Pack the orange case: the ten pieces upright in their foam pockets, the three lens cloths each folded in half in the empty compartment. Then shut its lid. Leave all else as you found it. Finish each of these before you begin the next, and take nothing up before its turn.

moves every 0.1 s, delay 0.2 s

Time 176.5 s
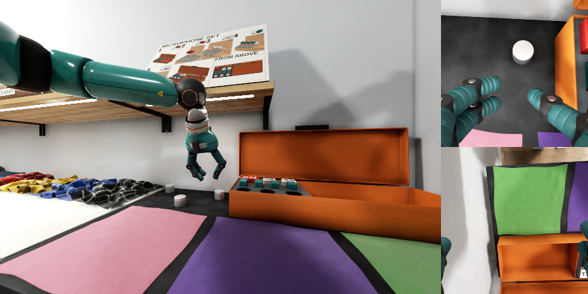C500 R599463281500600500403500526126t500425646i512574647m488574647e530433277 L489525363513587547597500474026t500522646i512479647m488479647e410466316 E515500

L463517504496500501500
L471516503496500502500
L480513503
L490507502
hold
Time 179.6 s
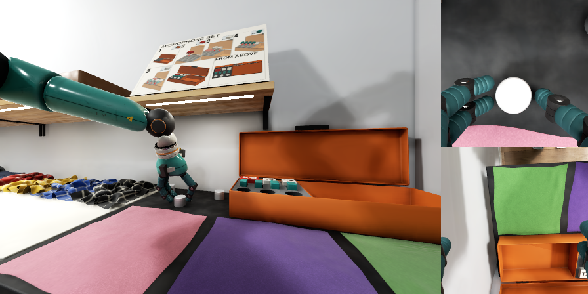C500 R599463281500600500403500526126t500425646i512574647m488574647e530433277 L471542366510591540597500475037t500528646i512474647m488473647e400470310 E515500

Lt500495500i500506500m500505500
Lt500499500i500501500m500502500
Lt500495498i500504498m500503499
Lt500491497i500507497m500506498
Lt500487496i500510497m500508497
Lt500488496
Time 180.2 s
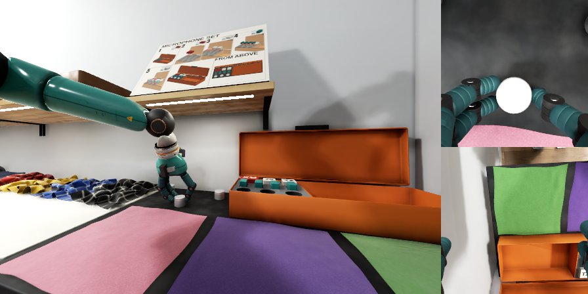C500 R599463281500600500403500526126t500425646i512574647m488574647e530433277 L471542366510591540597500475030t500524646i512478647m488477647e400470310 E515500

hold
Lm500508498
hold
hold
L501490500
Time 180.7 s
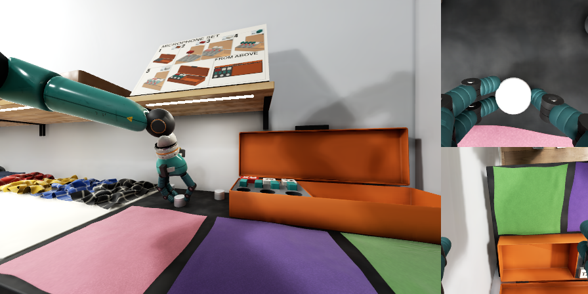C500 R599463281500600500403500526126t500425646i512574647m488574647e530433277 L471542366510591540597500475028t500523645i512478647m488478646e400470310 E515500

L503480499501501500500
L508473497502501500500
L513472495502500500500
L523475492502500499500
L532479488502500499500
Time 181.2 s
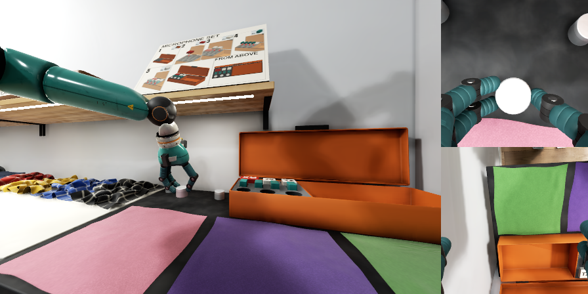C500 R599463281500600500403500526126t500425646i512574647m488574647e530433277 L474531365511590542597501474028t500523645i512478647m488477646e401467310 E515500

L539483486502500500500
Re500500499 L542486485502500500500e531495516
L541489485502500500500e533495515
L540491487e533497514
L539493488e535498513
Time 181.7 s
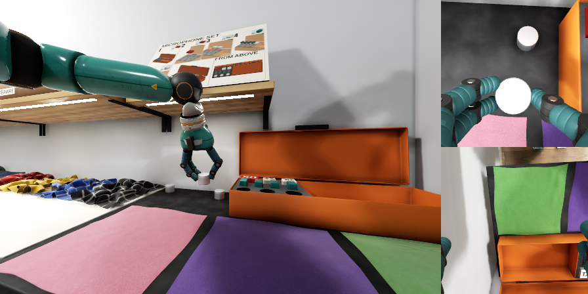C500 R599462281500600500403500526126t500425646i512574647m488574647e530432277 L495521357511589545597501474028t500523645i512478647m488477646e415464318 E515500

L540495488e536499511
L540498489e538499510
L540499489
L539500489499501500500
L540500490
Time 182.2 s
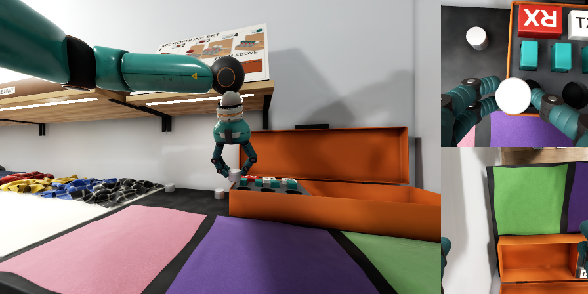C500 R599462281500600500403500526126t500425646i512574647m488574647e530432277 L517519351511589545597501474028t500523645i512478647m488477646e436463324 E515500

L540502490499501500500
L540503490
L540504490499501500500
L537505490
L530506492499500500500
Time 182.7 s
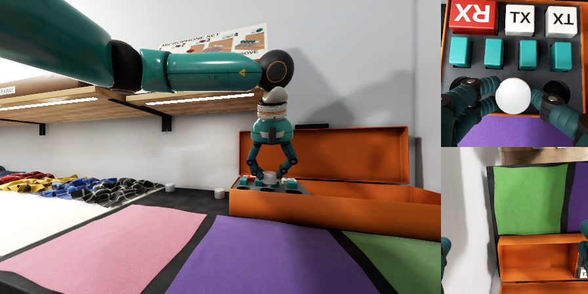C500 R599462281500600500403500526126t500425646i512574647m488574647e530432277 L539520345512590542596500473028t500523645i512478647m488477646e458465324 E515500

L521506495499500500500
L510504497
hold
L500500500
hold
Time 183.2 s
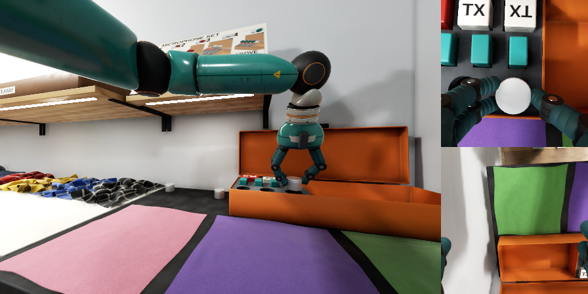C500 R599462281500600500403500526126t500425646i512574647m488574647e530432277 L549523342512590541596500473028t500523645i512478647m488477646e468467322 E515500

hold
L500501500
L500502501
L500503501500500501500
L501504501
L501504500
L500504500
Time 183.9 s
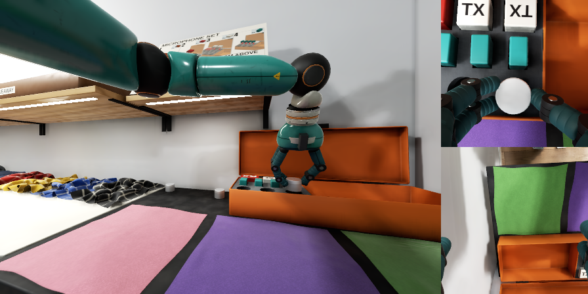C500 R599462281500600500403500526126t500425646i512574647m488574647e530432277 L549524343511590541596501473028t500523645i512478647m488477646e468467322 E515500

L499503500
L500503500
hold
hold
hold
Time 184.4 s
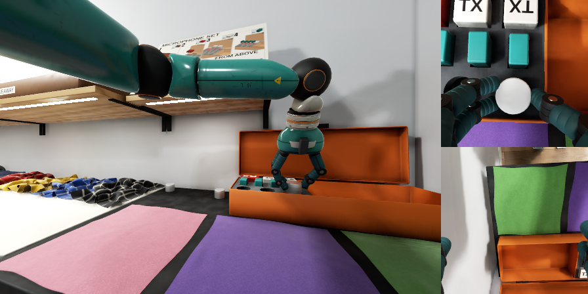C500 R599462281500600500403500526126t500425646i512574647m488574647e530432277 L549526343511590541596501473028t500523645i512478647m488477646e468468322 E515500

Lt500495499i500505499m500505499
Lt500500501i500501500m500501500
Lt500502500i500499500m500498500
Lt500502500i500497500m500497500
Lt500503499i500496500m500496500
Lt500504500i500495500m500496500
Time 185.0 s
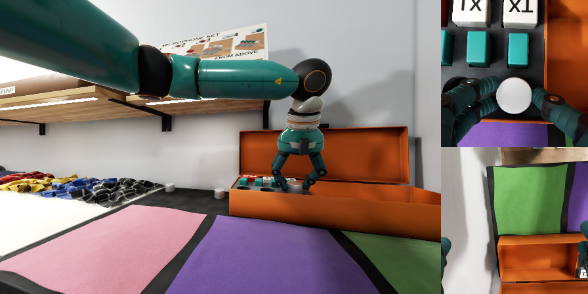C500 R599462281500600500403500526126t500425646i512574647m488574647e530432277 L549526343511590541596501473032t500526646i512476647m488476647e468468322 E515500

hold
Lt500502500
hold
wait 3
L500492500501500499500
L497485500503501499500
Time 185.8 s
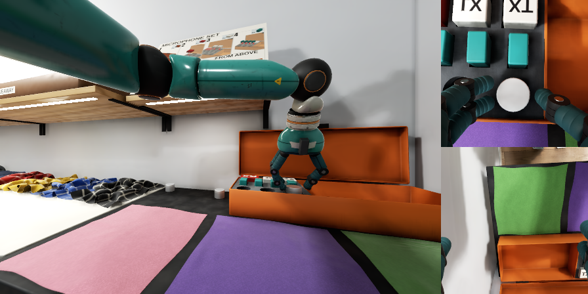C500 R599462281500600500403500526126t500425646i512574647m488574647e530432277 L549526343511590541596501473041t500530646i512471647m488472647e468468322 E515500

L487487503504503499500
L475493507504504498500
L462497513504505498500
L452498516504506498500e446495504
L449500517504506499500
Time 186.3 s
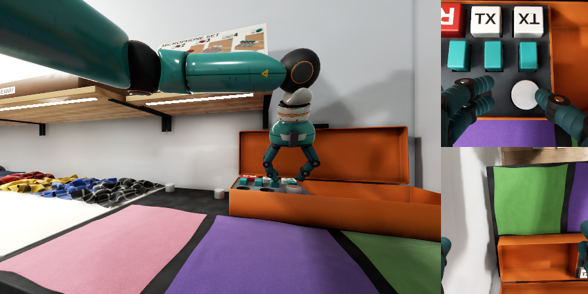C500 R599462281500600500403500526126t500425646i512574647m488574647e530432277 L541520345516587546595500468041t500530646i512471647m488472647e455465324 E515500

L451501518504506499500
L453502520503507498500
L454502522503507498500
L456503524503507498500
L461505526503508498500
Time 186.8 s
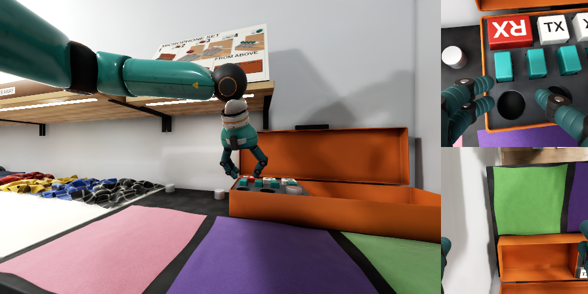C500 R599462281500600500403500526126t500425646i512574647m488574647e530432277 L514521355525583551590500457041t500530646i512471647m488472647e423466321 E515500

L473507526501508499500e474500489
L486509526499507501500
L496515530495505504500
L502523532491505507500
L505523528492504506500
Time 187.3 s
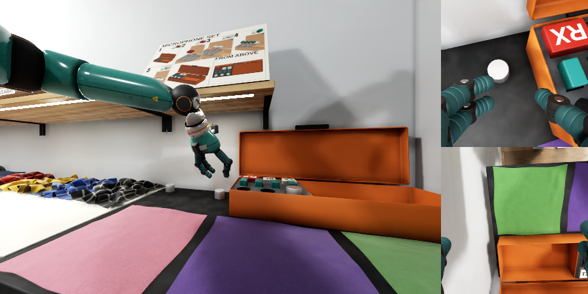C500 R599462281500600500403500526126t500425646i512574647m488574647e530432277 L499524370532582548583500444041t500530646i512471647m488472647e413467317 E515500

L505518521494503504500
L502510511
hold
L500500500
hold
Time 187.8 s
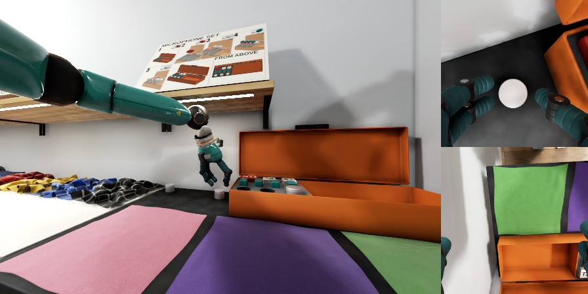C500 R599462281500600500403500526126t500425646i512574647m488574647e530432277 L501534381527589536580500440041t500530646i512471647m488472647e422472321 E515500

hold
L501500500500500501500e502505501
Le499515500
Le498521500
L500501500e499521500
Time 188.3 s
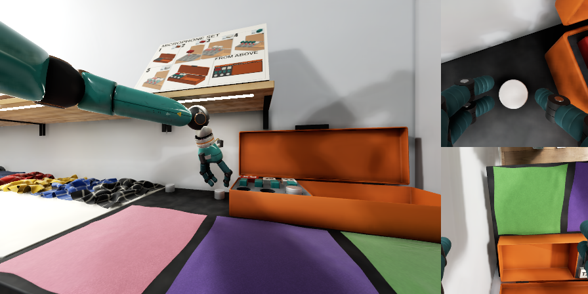C500 R599462281500600500403500526126t500425646i512574647m488574647e530432277 L501534381527589536580500440041t500530646i512471647m488472647e422475322 E515500

Le501521500
L501500499e501521499
Le502520499
Le502516499
hold
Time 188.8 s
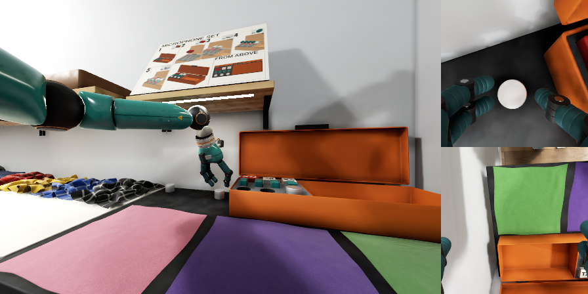C500 R599462281500600500403500526126t500425646i512574647m488574647e530432277 L501534381527589536580500440041t500530646i512471647m488472647e422486321 E515500

hold
hold
L500502500499500500500t500501500i500499500m500498500
L500505501498501500500
L500508501498501501500
L500510500
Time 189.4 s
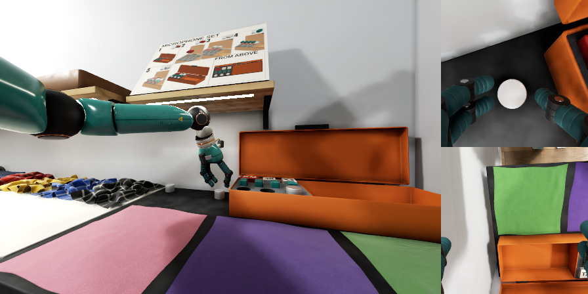C500 R599462281500600500403500526126t500425646i512574647m488574647e530432277 L501535381526590535580500440042t500530646i512471647m488471647e423488321 E515500

L500511500
L500511500499500500500
L500508500
L500505500
L500503500
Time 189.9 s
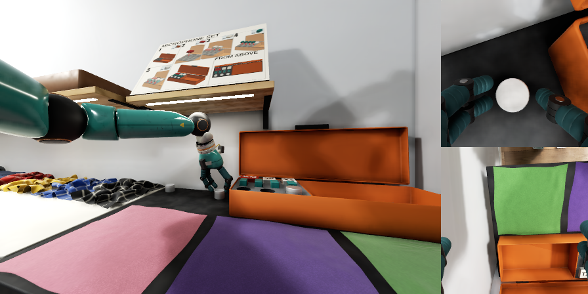C500 R599462281500600500403500526126t500425646i512574647m488574647e530432277 L501540381526591533580499440043t500530646i512471647m488470647e424491321 E515500

hold
hold
hold
Lt500495500i500506500m500505500
hold
Lt500495500i500506500m500505500
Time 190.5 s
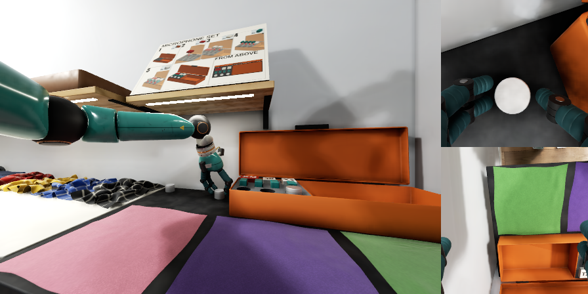C500 R599462281500600500403500526126t500425646i512574647m488574647e530432277 L501541381526591533580499440041t500530646i512471647m488471647e424491321 E515500

Lt500495500i500506500m500505500
Lt500495500i500506500m500505500
Lt500499500i500502499m500505500
Lt500497499i500504499m500502499
Lt500492497i500506497m500505498
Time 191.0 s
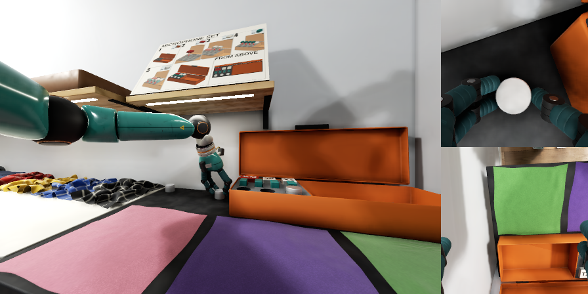C500 R599462281500600500403500526126t500425646i512574647m488574647e530432277 L501541381526591533580499440030t500525646i512478648m488477647e424491321 E515500

Lt500487496i500509497m500507497
Li500509497m500508498
hold
Lm500508498
hold
hold
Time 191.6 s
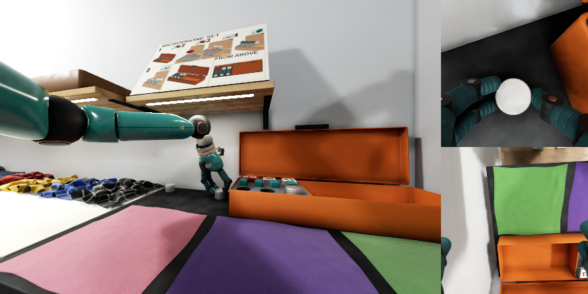C500 R599462281500600500403500526126t500425646i512574647m488574647e530432277 L501541381526591533580499440028t500523645i512479647m488477647e424491321 E515500

L498491497502499499500
L497481493503498498500
L495474485505496498500
L494470476505494497500
L494471469505492496500
L497476465505491497500
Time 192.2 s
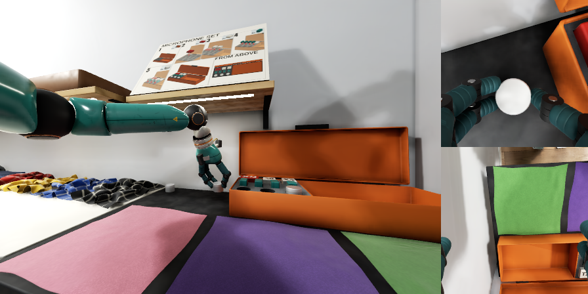C500 R599462281500600500403500526126t500425646i512574647m488574647e530432277 L499530374527587541583500445028t500523645i512479647m488477647e416487319 E515500

L506481465502491499500
L517485468499491500500
L529490473497491501500
L537495477497491502500
L541498481497492502500
